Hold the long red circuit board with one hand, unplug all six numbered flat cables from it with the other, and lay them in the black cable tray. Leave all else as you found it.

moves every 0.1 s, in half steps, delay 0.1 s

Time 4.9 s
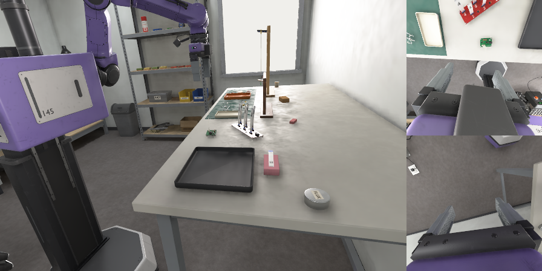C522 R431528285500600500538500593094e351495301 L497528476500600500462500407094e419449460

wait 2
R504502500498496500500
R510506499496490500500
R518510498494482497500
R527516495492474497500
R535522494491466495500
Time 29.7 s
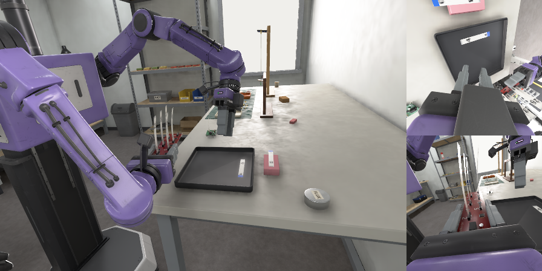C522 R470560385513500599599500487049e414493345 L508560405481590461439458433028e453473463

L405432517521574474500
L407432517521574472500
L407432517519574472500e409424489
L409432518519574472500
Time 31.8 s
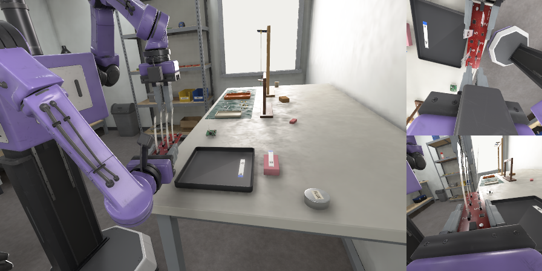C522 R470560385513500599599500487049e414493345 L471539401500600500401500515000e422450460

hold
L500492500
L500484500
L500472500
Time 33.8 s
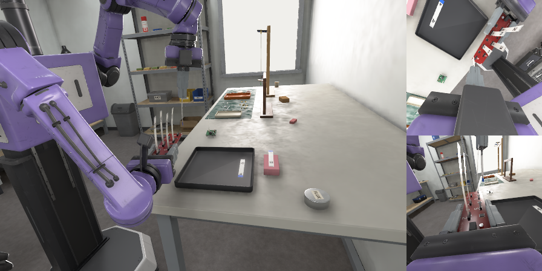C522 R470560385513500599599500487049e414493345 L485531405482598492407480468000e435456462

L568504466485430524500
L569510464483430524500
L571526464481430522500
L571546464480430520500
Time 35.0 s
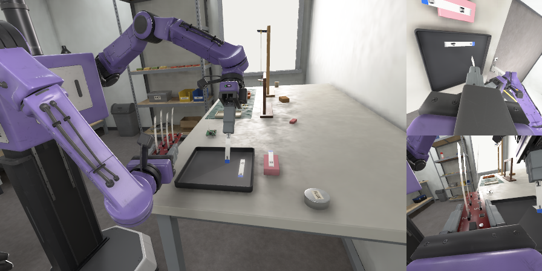C522 R470560385513500599599500487049e414493345 L515560392485583446479444420000e458482462

L512592534
L508578533498498498528
L505554523
hold
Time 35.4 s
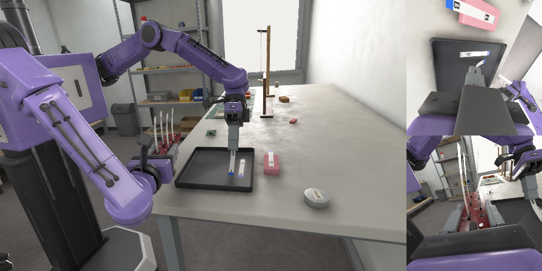C522 R470560385513500599599500487049e414493345 L517574397486582444481443420028e461488463

L501512506
hold
hold
L500500500
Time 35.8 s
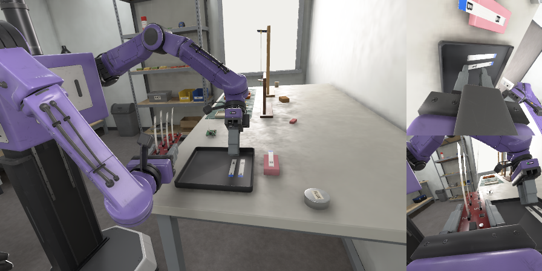C522 R470560385513500599599500487049e414493345 L517577398487582444481442420028e461488464

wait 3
L502482518502502500500
L500464532502508498500
L483444538507524491500
L458432529510542483500
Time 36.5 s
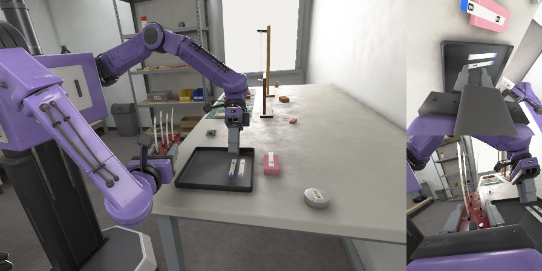C522 R470560385513500599599500487049e414493345 L517574401486582445479443420028e461485466

L440430517515558478500
L429430508517566474500
L425432503519572474500
L425432503519572472500
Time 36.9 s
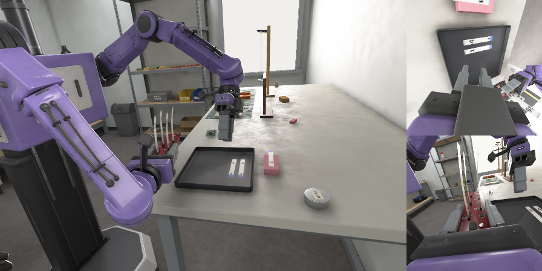C522 R470560385513500599599500487049e414493345 L509564404482588455451453427028e454474465

L427432504521574472500e437434474
L427432504521574472500e430436476
L427432504521574472500e428438478
L427432502519572474500e426442481
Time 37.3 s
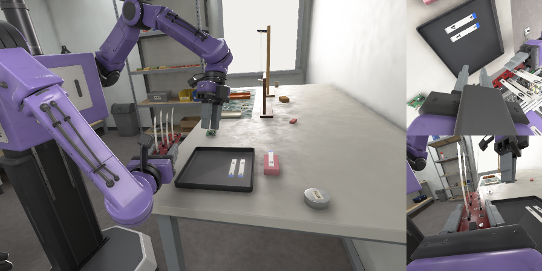C522 R470560385513500599599500487049e414493345 L498554404482594472421469447028e444464462

L427432502519572474500e423444487
L429432502519572474500
L429432502521574472500
L432434498519572472500
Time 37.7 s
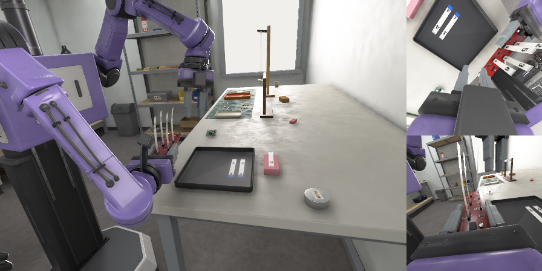C522 R470560385513500599599500487049e414493345 L488545404487598485405483474028e436457461

L438452479517564476500
L446474460514552482500e458486479
L460502443509534489500e491506473
L473518438e513518473
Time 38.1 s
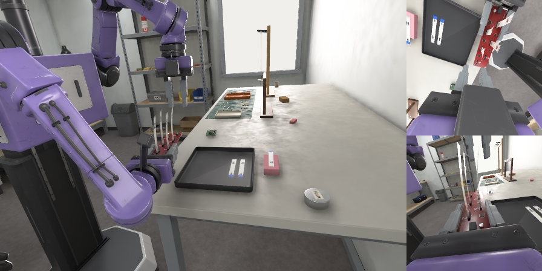C522 R469560385513500599599500487049e414493345 L478536401498600498401498510028e425452458

L485520454e520518482
L493514473e515512490
Le506504497
hold
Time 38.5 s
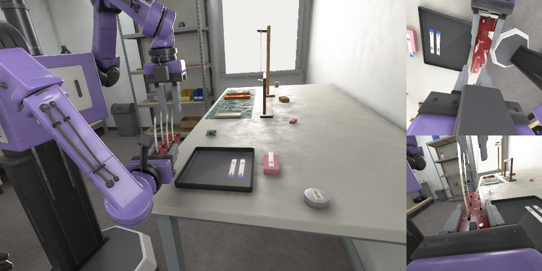C522 R470560385513500599599500487049e414493345 L476539394500600500401500515028e427454456

hold
hold
L500500500500500500472
hold
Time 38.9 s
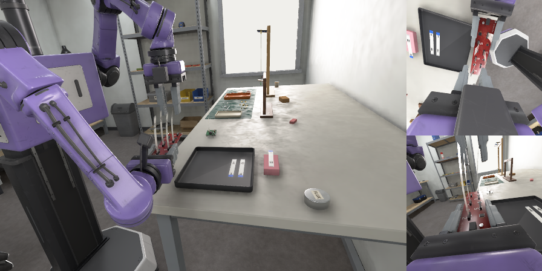C522 R470560385513500599599500487049e414493345 L475539394500600500401500515016e427454456

hold
hold
L500498500
L500492500
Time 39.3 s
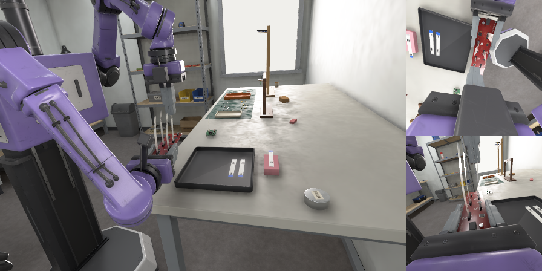C522 R470560385513500599599500487049e414493345 L475539394500600500401500515000e427454456

L500484500
L500470500
L500462500
L500464500
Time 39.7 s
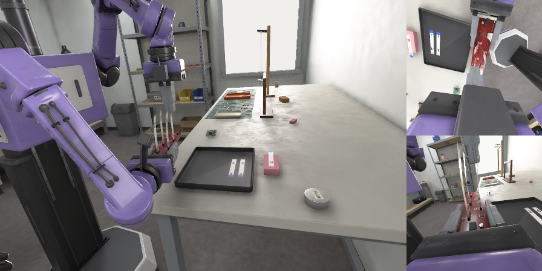C522 R470560385513499599599500487049e414493344 L475536394500600500401500515000e427453456

hold
L500492502
hold
hold
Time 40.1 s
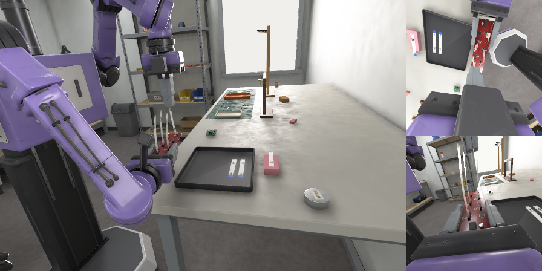C522 R470560385513500599599500487049e414493345 L475533394500600500401500515000e426453457

hold
L503494523500498500500
L511490544500494502500
L524486555501478508500
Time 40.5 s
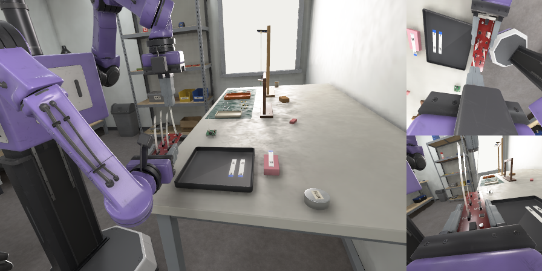C522 R470560385513500599599500487049e414493345 L476533396500600500401500514000e426452458

L534488550500460516500
L543490529499444524500
L547496508497436528500
L547498491495432528500
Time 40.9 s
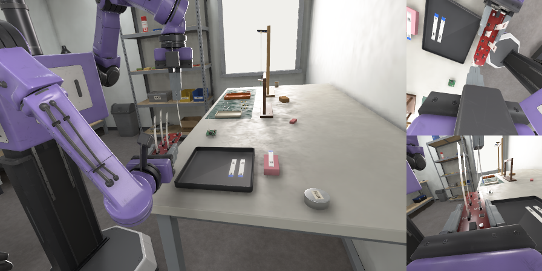C522 R470560385513500599599500487049e414493345 L482531402490599498401490490000e431454461

L546500485493432527500
L546498483489430527500
L548498481487430525500
L551502480485430524500
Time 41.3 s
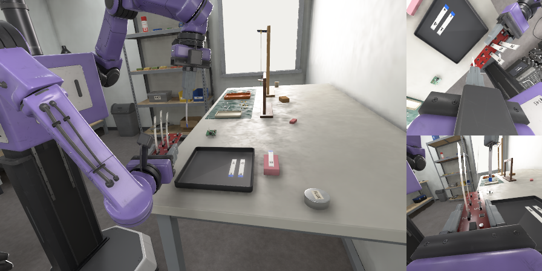C522 R470560385513500599599500487049e414493345 L489531399478597487413475457000e439459460

L551508478483430524500
L553526478481430522500
L553544478479430522500
L555572478478430518500
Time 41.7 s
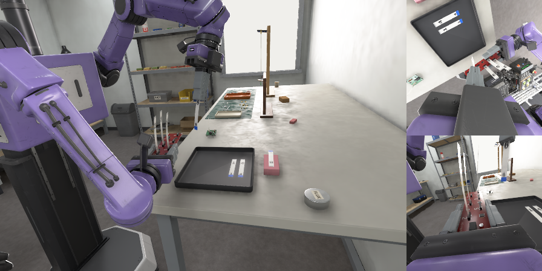C522 R470560385513500599599500487049e414493345 L497534396475592470438461432000e445464462

L555596478476432515500
L554614482478436514500
L550624490479442512500
L542624501483454508500
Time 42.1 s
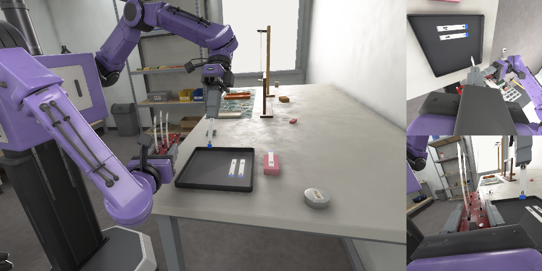C522 R470560385513500599599500487049e414493345 L505549393480585452468448421000e451471463

L533620514487466505500
L523612525e531546508
L516604532
L510592535
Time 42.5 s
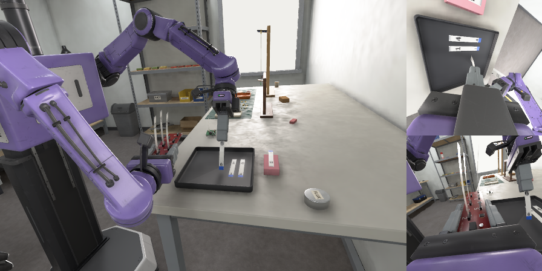C522 R470560385513500599599500487049e414493345 L509565395486582445480443420000e456476465

L508580533500498500528
L505554523
hold
L501512506
